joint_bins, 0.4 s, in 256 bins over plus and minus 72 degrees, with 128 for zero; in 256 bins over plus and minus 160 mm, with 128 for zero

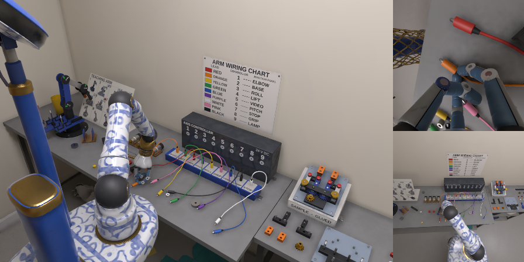R joints -42 54 -13 97 30 52 14, 377 262 811, -37 3 -93, 92 -8 -37, 14, tips 0 29 102, 8 1 142, -8 1 143. Torso joints 575. Base. Camera -372 -681 1841, 67 52 -53, 62 -79 1

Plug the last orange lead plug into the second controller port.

128 128 128 128 128 128 128 0 128 128 128 130 131 132 125 131 131 128 128 128 128
